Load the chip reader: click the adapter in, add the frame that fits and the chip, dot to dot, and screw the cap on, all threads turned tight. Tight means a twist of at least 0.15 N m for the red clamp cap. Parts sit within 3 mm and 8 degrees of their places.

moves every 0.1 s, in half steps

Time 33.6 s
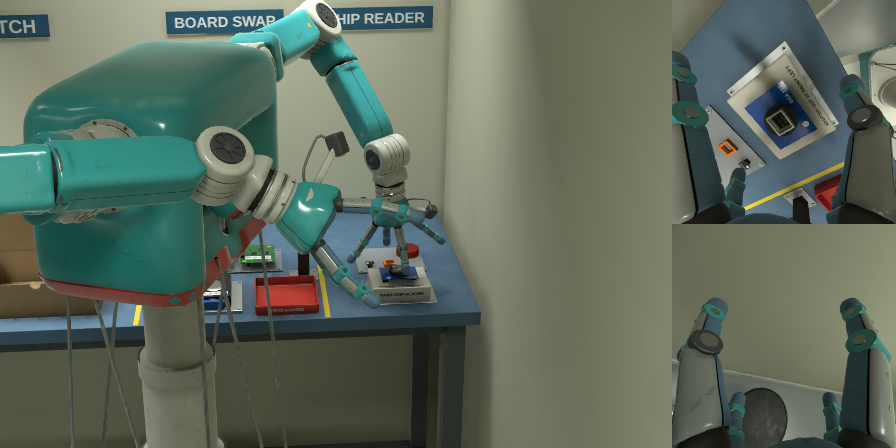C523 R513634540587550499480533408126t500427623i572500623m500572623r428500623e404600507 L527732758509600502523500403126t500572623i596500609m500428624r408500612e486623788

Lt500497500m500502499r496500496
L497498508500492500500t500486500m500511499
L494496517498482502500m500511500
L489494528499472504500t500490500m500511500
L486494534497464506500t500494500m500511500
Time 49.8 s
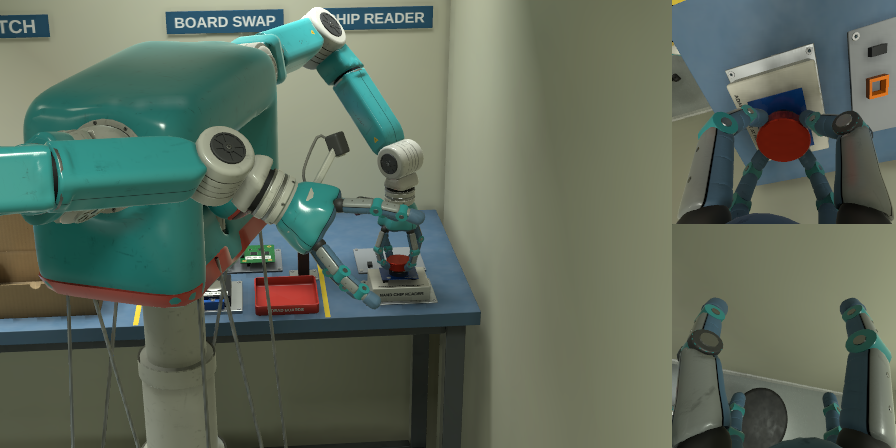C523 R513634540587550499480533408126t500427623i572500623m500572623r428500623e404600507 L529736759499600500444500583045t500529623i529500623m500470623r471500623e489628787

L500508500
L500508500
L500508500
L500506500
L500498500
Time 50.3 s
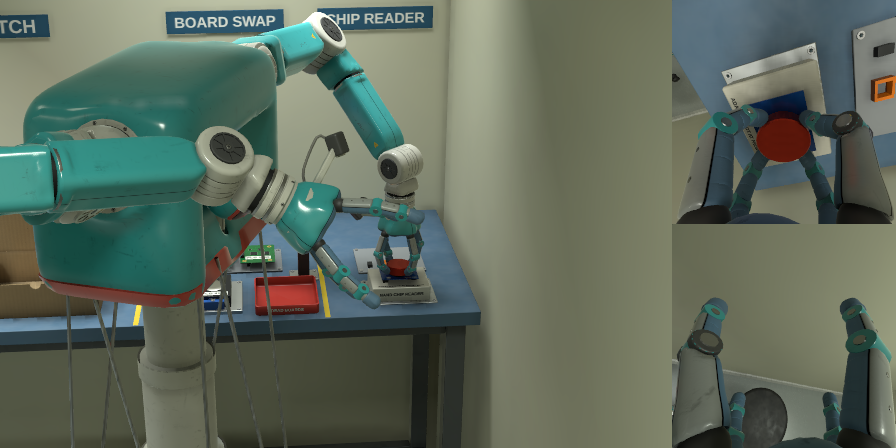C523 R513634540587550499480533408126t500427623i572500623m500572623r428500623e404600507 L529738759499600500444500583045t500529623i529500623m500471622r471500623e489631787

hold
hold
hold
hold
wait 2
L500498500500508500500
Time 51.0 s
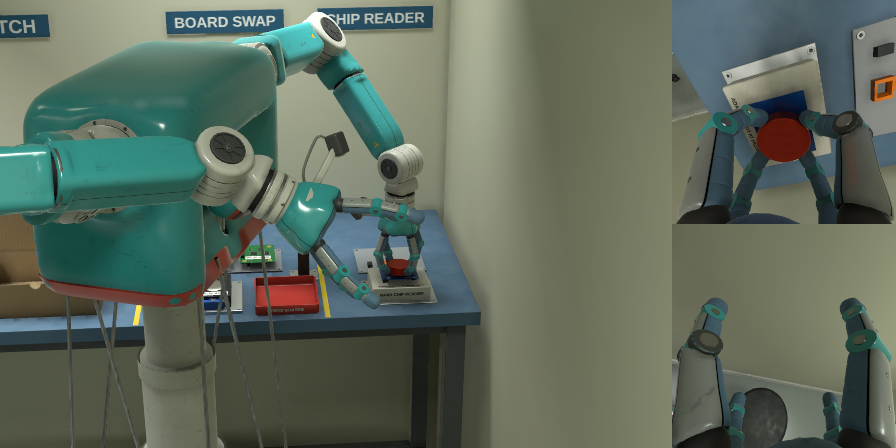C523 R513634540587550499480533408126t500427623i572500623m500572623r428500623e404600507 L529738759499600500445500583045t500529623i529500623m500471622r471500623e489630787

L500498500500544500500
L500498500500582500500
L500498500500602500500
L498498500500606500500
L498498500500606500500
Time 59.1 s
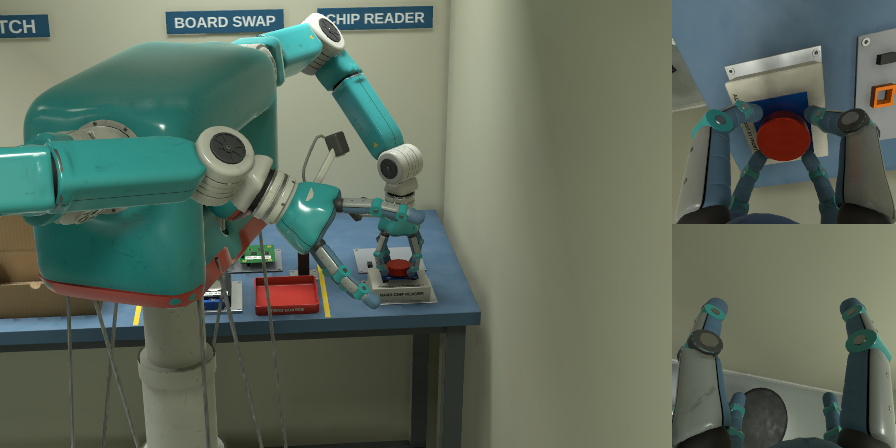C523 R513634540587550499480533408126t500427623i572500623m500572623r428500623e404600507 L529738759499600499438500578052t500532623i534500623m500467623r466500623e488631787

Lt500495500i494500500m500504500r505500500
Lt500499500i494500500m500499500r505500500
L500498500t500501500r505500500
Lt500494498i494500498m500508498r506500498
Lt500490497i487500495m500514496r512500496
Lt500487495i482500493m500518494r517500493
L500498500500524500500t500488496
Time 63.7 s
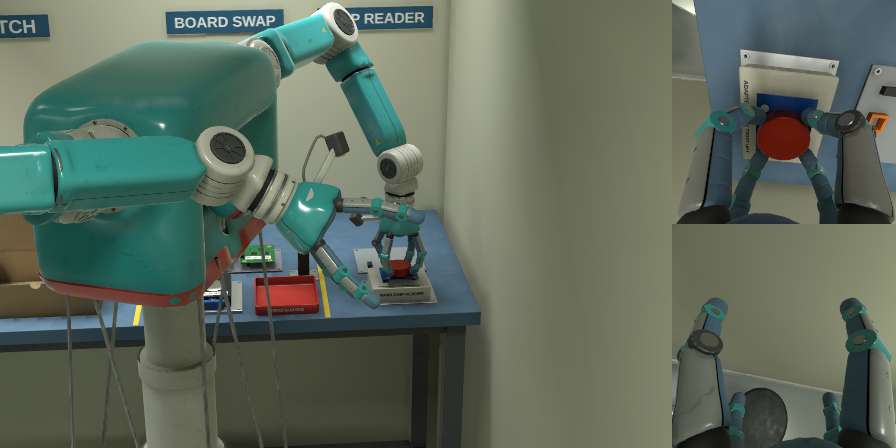C523 R513634540587550499480533408126t500427623i572500623m500572623r428500623e404600507 L529738759499600499417500556051t500532623i533500623m500467623r468500623e495625784

Lt500505500i505500500m500496500r495500500
Lm500497500
hold
Lt500501500m500499500
L498498500500492500500
L500498500500456500500
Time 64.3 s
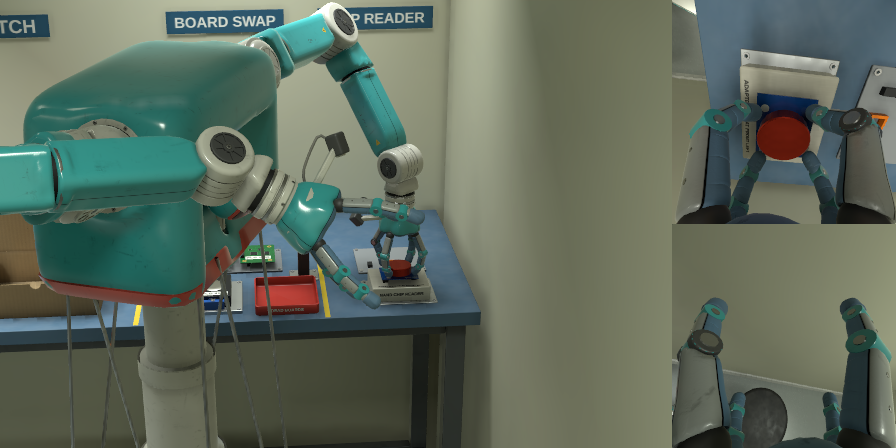C523 R513634540587550499480533408126t500427623i572500623m500572623r428500623e404600507 L529738759499600499416500554059t500536623i537500623m500464623r464500623e495625784

L500498500500416500500
L498498500500396500500
L498498500500394500500
L498498500500394502500
L500498500500392500500
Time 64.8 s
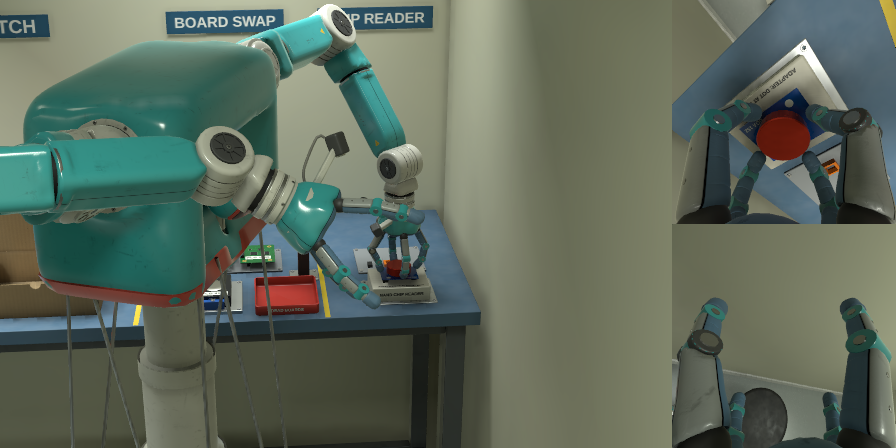C523 R513634540587550499480533408126t500427623i572500623m500572623r428500623e404600507 L529738759499600499402499479059t500537623i537500623m500464623r464500623e494626785

L500498500500392500500
L500498500500394500500
L498498500500392500500e502500500
L500498500500392500500
L500496500500392500500
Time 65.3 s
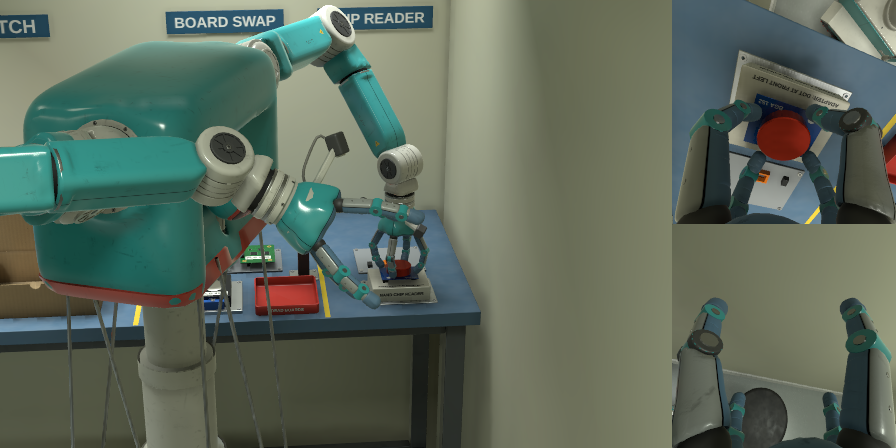C523 R513634540587550499480533408126t500427623i572500623m500572623r428500623e404600507 L529738759499600500474499403059t500537623i537500623m500464623r464500623e493627785

L498498502500392500500
L498498500500392500500
L500498500500392500500
L500498500500392500500
L500498500500394500500
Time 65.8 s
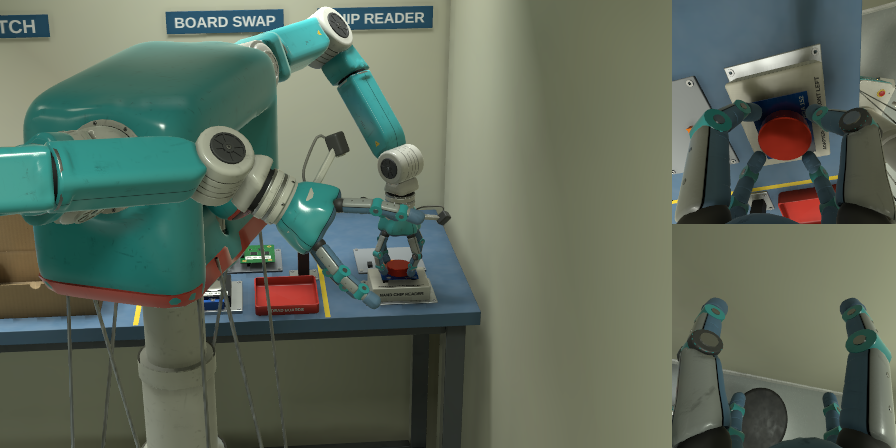C523 R513634540587550499480533408126t500427623i572500623m500572623r428500623e404600507 L529738759499600500567500426059t500537623i537500623m500464623r464500623e492628786

L498498500500392500500
L500498500500392500500
L498498500500392500500
L500498500500392500500
L500498500500394500500e500500500
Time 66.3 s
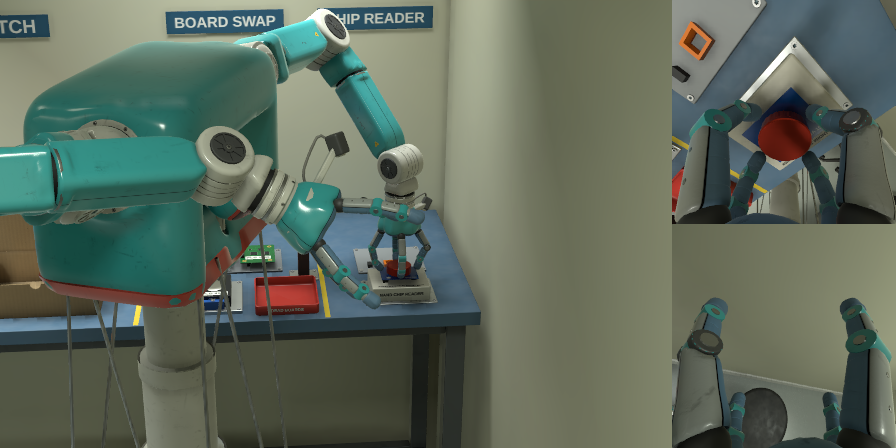C523 R513634540587550499480533408126t500427623i572500623m500572623r428500623e404600507 L529738759499600500599501517059t500537623i537500623m500464623r464500623e491629786

L500498500500394500500
L500496500500392500500
L498498500500392500500
L498498500500392500500
L498498500500394500500
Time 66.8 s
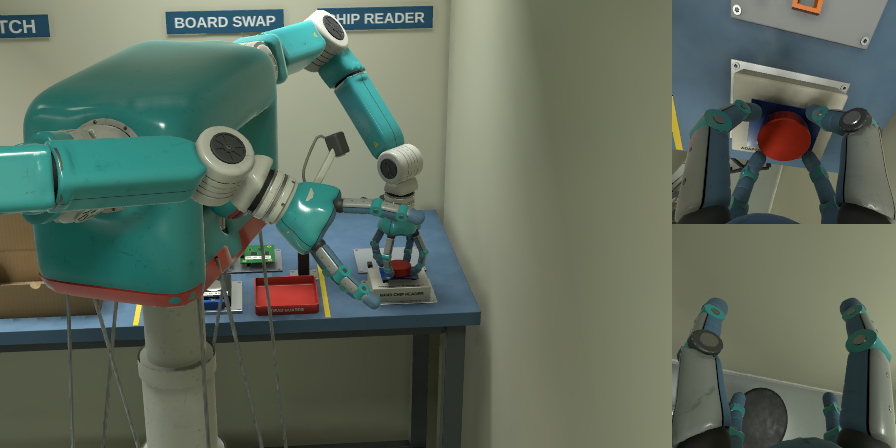C523 R513634540587550499480533408126t500427623i572500623m500572623r428500623e404600507 L529738759499600500548501588059t500537623i537500623m500464623r464500623e490630787

L500498500500394500500
L500498500500392500500
L500498500500392500500e500502500
L500498500500400500500
L500498500500436500500
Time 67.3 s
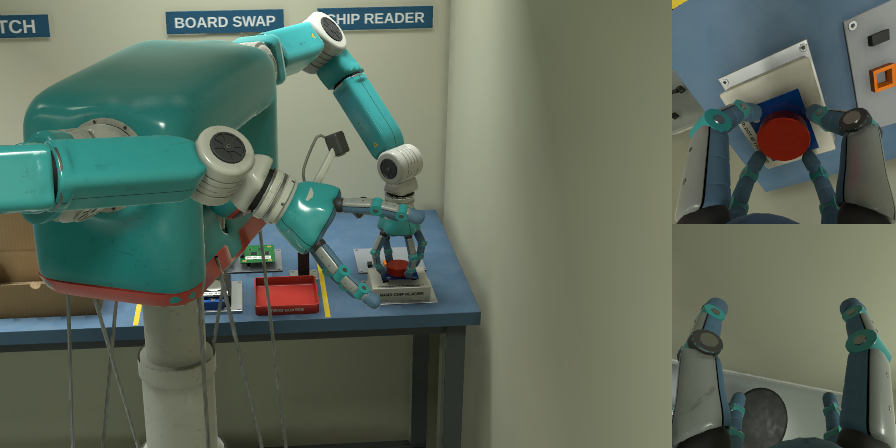C523 R513634540587550499480533408126t500427623i572500623m500572623r428500623e404599507 L529738759499600500446500584059t500537623i537500623m500464623r464500623e489630787

L498498500500476500500
hold
hold
Lt500496500i495500500m500504500r504500500
Lt500495500r505500500
Lt500495500i495500500m500505500
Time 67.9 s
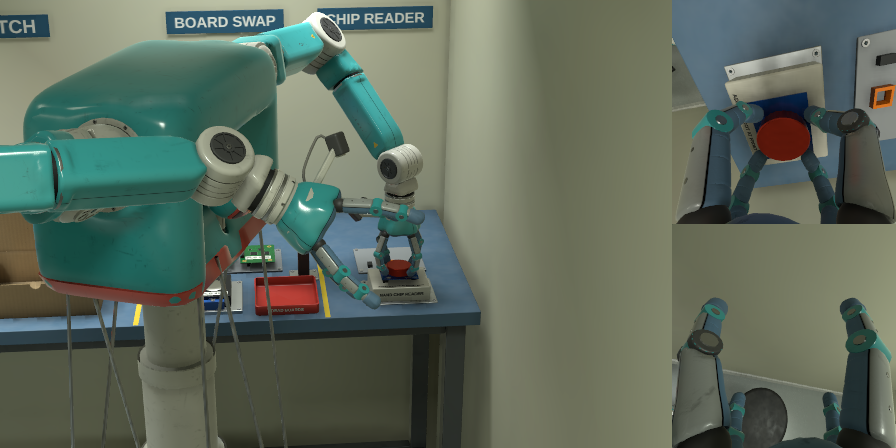C523 R513634540587550499480533408126t500427623i572500623m500572623r428500623e404599507 L529738759499600500438500578056t500534623i535500623m500465623r465500623e489631787

Lt500495500i495500500m500504500r505500500
Lt500495500i495500500m500504500r505500500
Li495500500m500499500
Lt500496499i494500498m500506499r505500499
Lt500492497i487500495m500513496r511500496
L500498500498508500500t500489496i482500493m500519494r517500494
L500498500500544500500t500489496m500517494
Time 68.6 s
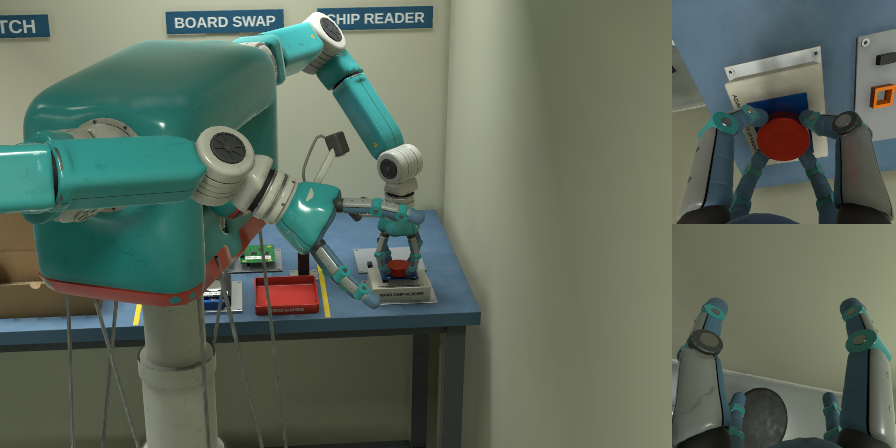C523 R513634540587550499480533408126t500427623i572500623m500572623r428500623e404599507 L529738759499600499439500580045t500528623i529500623m500470623r471500623e489630787

L500498500500582500500i484500494
L500498500500602500500
L500496500500606500500
L500496500500606500500
L500498500500606500500
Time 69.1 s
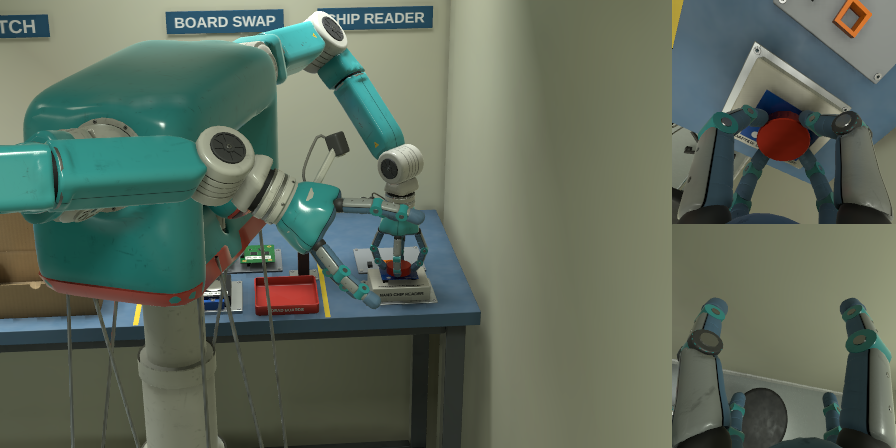C523 R513634540587550499480533408126t500427623i572500623m500572623r428500623e404599507 L529738759499600500513501599045t500528623i529500623m500470623r471500623e490630787

L498496500500608500500
L498496500500606500500
L498498500500606500500
L498496500500606500500e510490497
L498496500500606500500
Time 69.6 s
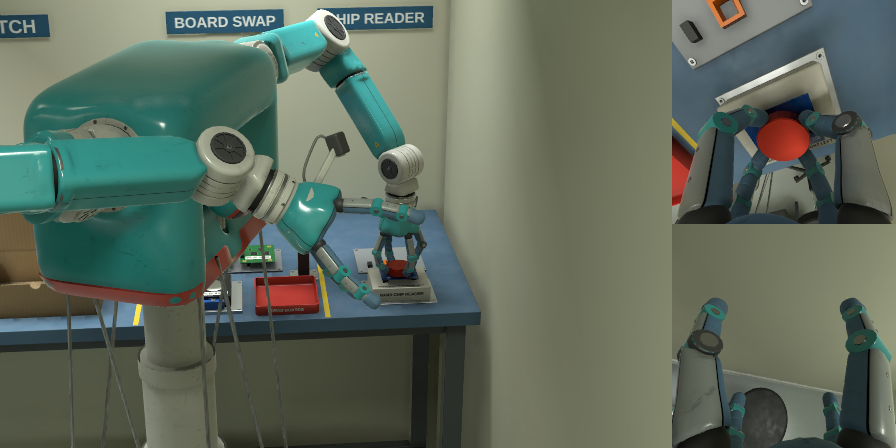C523 R513634540587550499480533408126t500427623i572500623m500572623r428500623e404600507 L529738759499600499590501544045t500528623i529500623m500470623r471500623e491629786

L498496500500606500500
L498496500500606500500
L498496500500606498500
L498496502500606498500
L498496502500608500500
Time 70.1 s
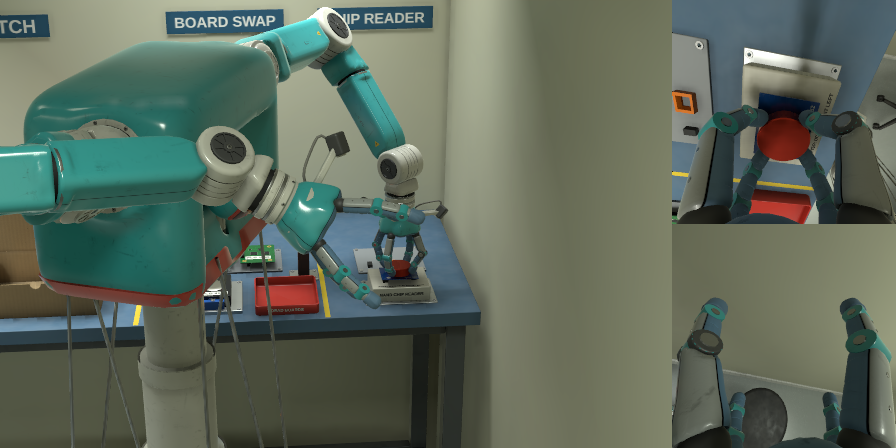C523 R513634540587550499480533408126t500427623i572500623m500572623r428500623e404600507 L529738759500600499586500450045t500528623i529500623m500470623r471500623e492628786

L498496502500608500500
L498496502500606500500
L498496502500606500500
L498496502502606500500
L500496502500608498500
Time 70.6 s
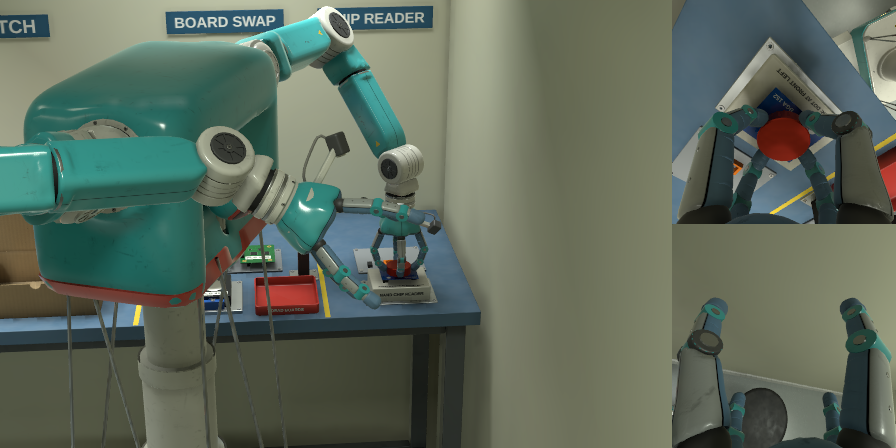C523 R513634540587550499480533408126t500427623i572500623m500572623r428500623e404600507 L529738759499600499495499400045t500528623i529500623m500470623r471500623e493627785

L500496502500606498500
L500496502500606500500
L500496502500608500500e510492497
L500496502500608498500
L500496502500602498500
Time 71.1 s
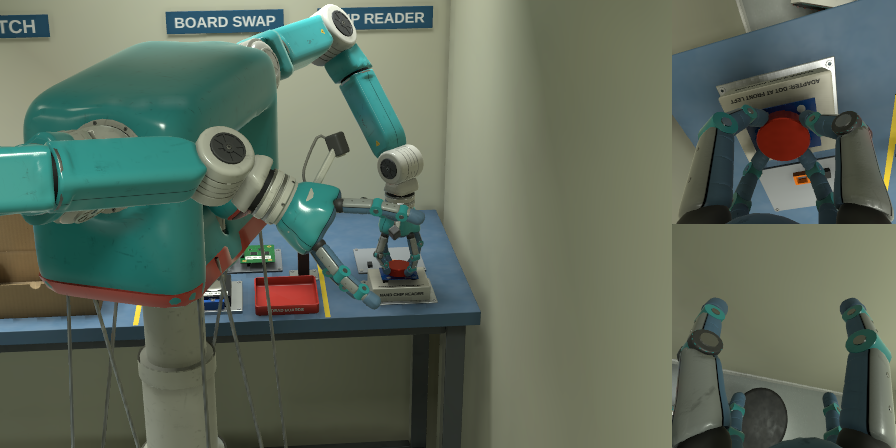C523 R513634540587550499480533408126t500427623i572500623m500572623r428500623e404600507 L529738759499600499414499449045t500528623i529500623m500470623r471500623e494626785

L500496502500586500500
L500496502500568500500
L500496500500560500500
L500496500500558498500
L500496500500560498500
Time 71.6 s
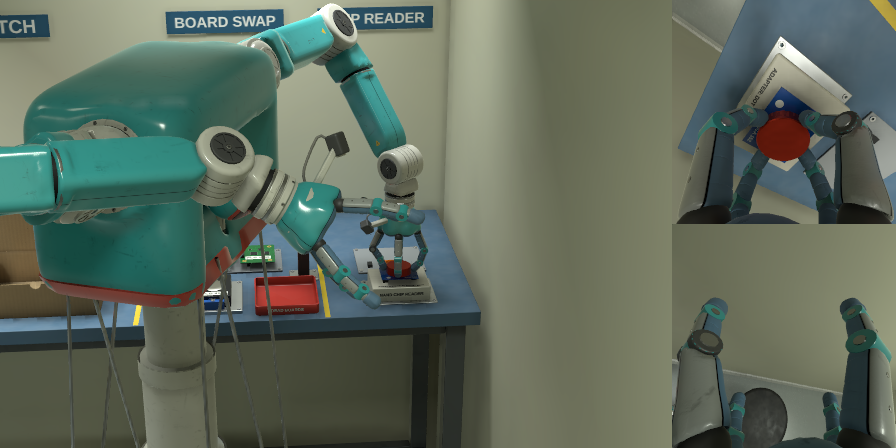C523 R513634540587550499480533408126t500427623i572500623m500572623r428500623e404600507 L529738759499600499401499513045t500528623i529500623m500470623r471500623e494626785

L500496500500560500500
L500496500500558500500
L500496500500554500500
L500496500500536500500
hold
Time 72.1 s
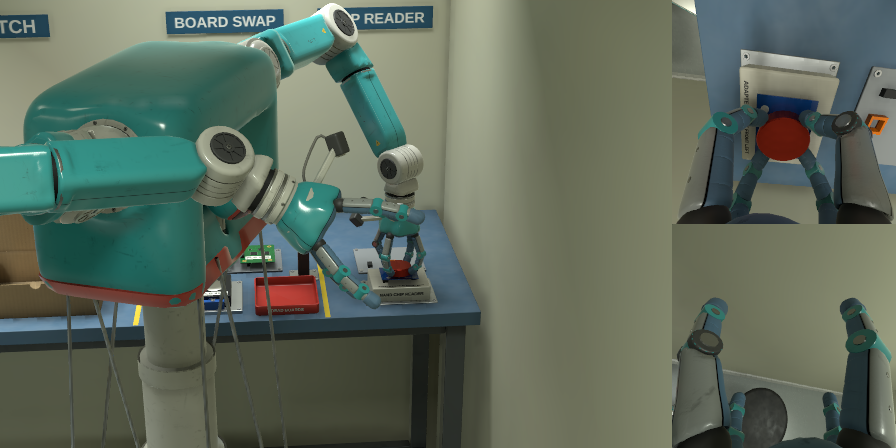C523 R513634540587550499480533408126t500427623i572500623m500572623r428500623e404600507 L529738759499600499417500556045t500528623i529500623m500470623r471500623e495626784

L500498500500496500500
hold
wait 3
Lt500493498i489500497m500511497r510500497
Lt500498499i497500499m500503499r503500499
Lt500501500i501500500m500499500r499500500
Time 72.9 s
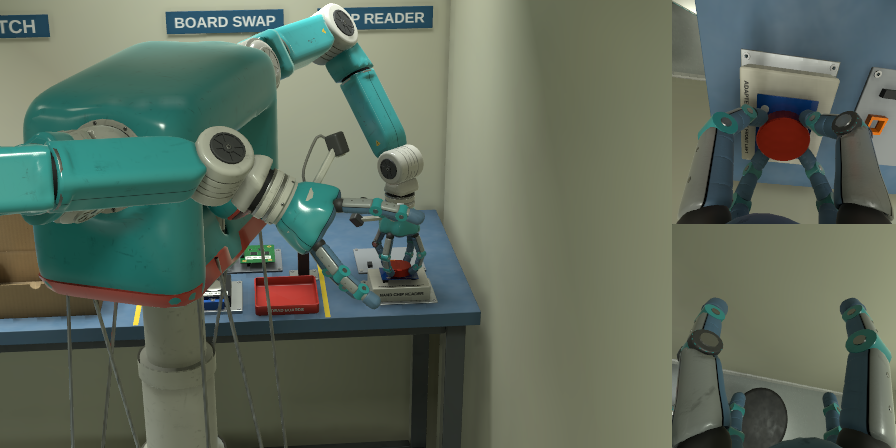C523 R513634540587550499480533408126t500427623i572500623m500572623r428500623e404600507 L529738759499600499416499554045t500529623i530500623m500470623r471500623e495626784

Lt500502500i502500500m500498500r498500500
Lt500503500i503500500m500497500r497500500
L498498500t500505500i505500500m500495500r495500500
Lt500513500i513500500m500487500r487500500
Lt500516500i516500500m500485500r484500500
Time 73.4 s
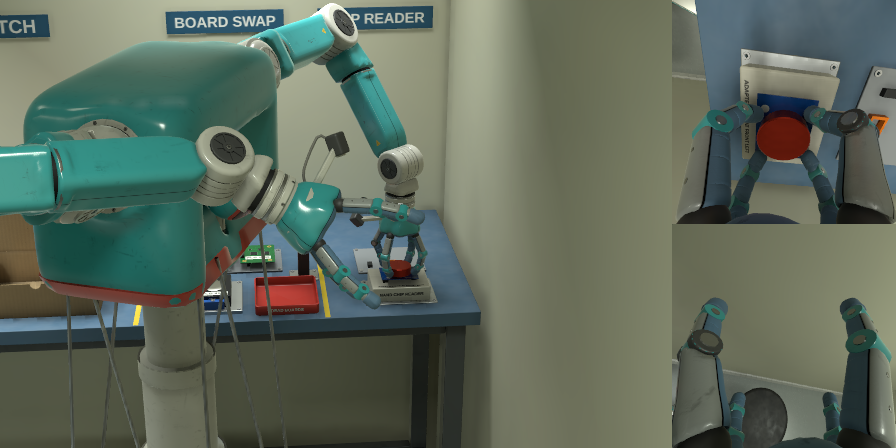C523 R513634540587550499480533408126t500427623i572500623m500572623r428500623e404600507 L529738759499600499416500555056t500534623i535500623m500465623r466500623e495626784

Lm500488500r487500500
hold
hold
hold
L500492500m500499500
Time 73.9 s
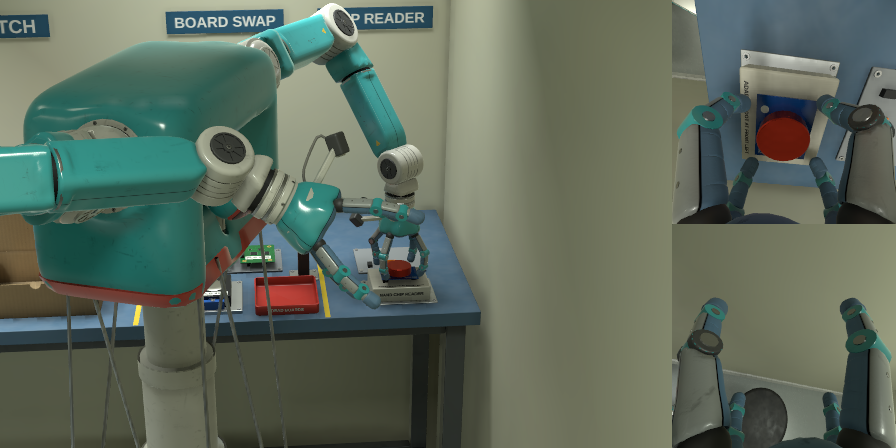C523 R513634540587550499480533408126t500427623i572500623m500572623r428500623e404600507 L529738759499600499416499555084t500549623i549500623m500452623r451500623e495626784

L500472500
L500452500500498498500
L500440502503490492500
L502438504504482485500
L507448505504478481500
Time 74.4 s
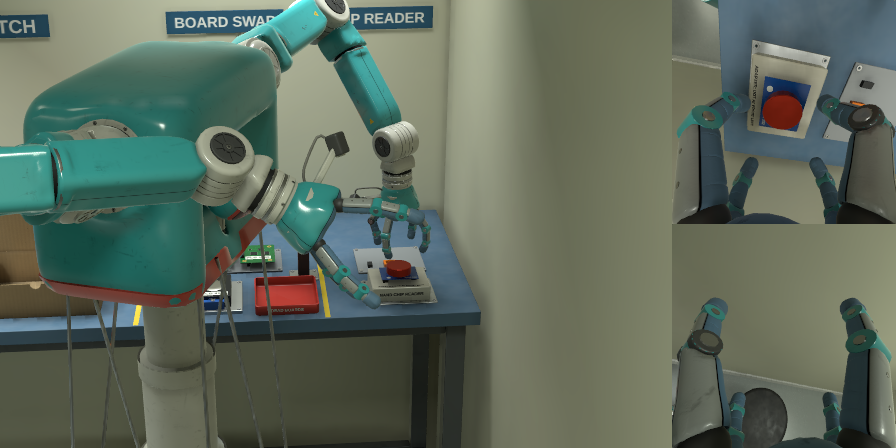C523 R513634540587550499480533408126t500427623i572500623m500572623r428500623e404600507 L530725760507600502412505547084t500549623i549500623m500451623r451500623e490616786

L507460505505476479500
L507466505505476479500
L507466505505476479500
L507466505505474477500
L507466505505474477500
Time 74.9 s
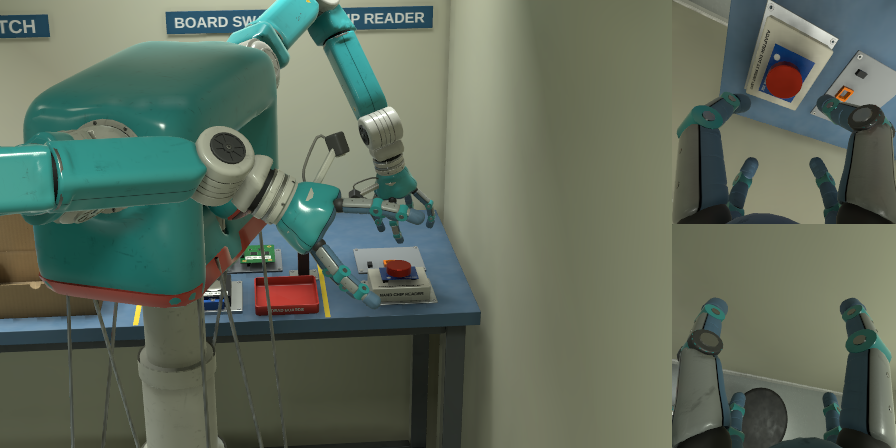C523 R513634540587550499480533408126t500427623i572500623m500572623r428500623e404600507 L532716762525596511406521527084t500549623i549500623m500451623r451500623e486608786

L507464505505474479500
L507464505505474479500
L509466507505474477500
L509468505505476479500
L504472503506480483500
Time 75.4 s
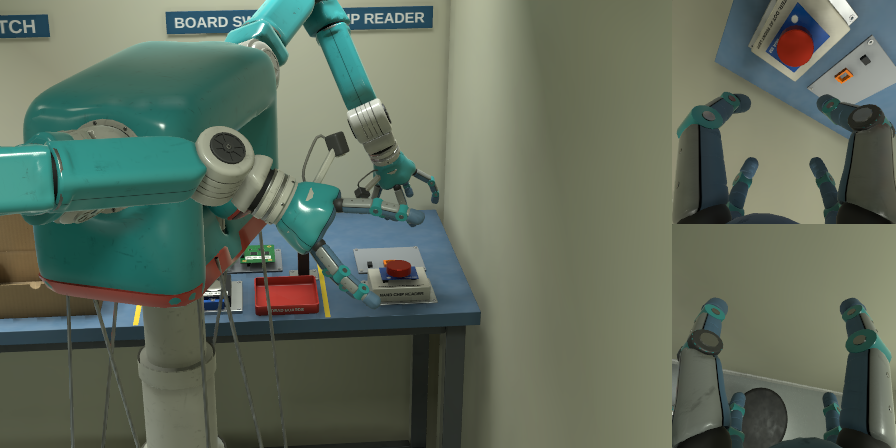C523 R513634540587550499480533408126t500427623i572500623m500572623r428500623e404600507 L535707763539589523408538507084t500549623i549500623m500451623r451500623e484603785

L504480503504486487500
L502490502501492494500
hold
hold
hold
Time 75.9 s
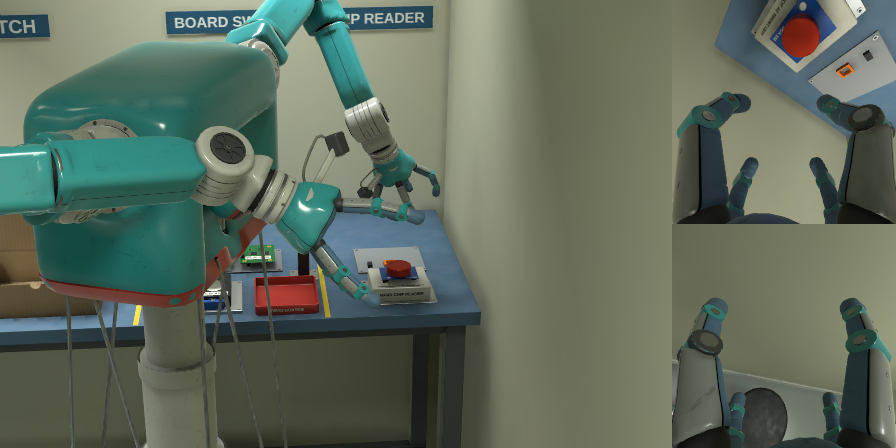C523 R513634540587550499480533408126t500427623i572500623m500572623r428500623e404600507 L535706764541587526409542503084t500549623i549500623m500451623r451500623e484603785

hold
hold
L498498500
hold
hold
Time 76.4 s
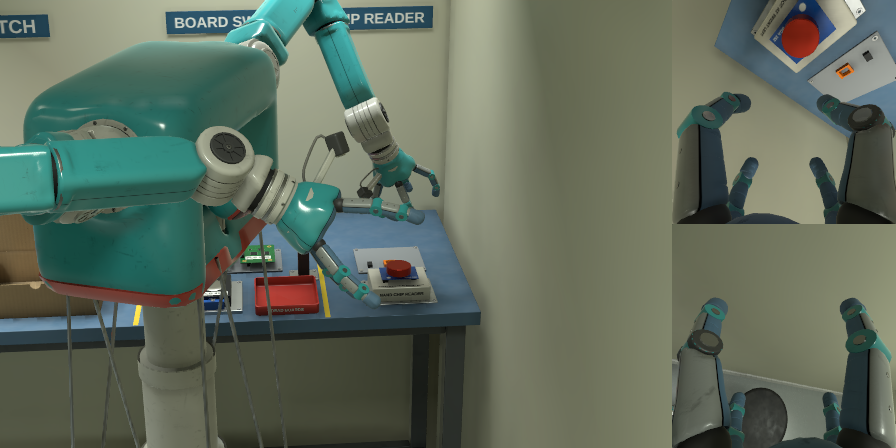C523 R513634540587550499480533408126t500427623i572500623m500572623r428500623e404600507 L535706763541587526409542503084t500549623i549500623m500451623r451500623e484603785

done
